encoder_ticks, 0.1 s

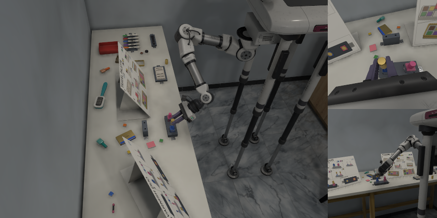R joints 9 109 -118 127 -143 81 124, 676 299 103, 79 14 -59, 17 -99 0, 21. Torso joints 651. Base. Camera 836 1271 1271, -8 -67 -74, -99 10 1
2151,3285,711,3492,420,2964,3462,21,651,0,0,2048

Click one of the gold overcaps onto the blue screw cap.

2146,3279,692,3489,406,2962,3474,0,652,0,0,2048
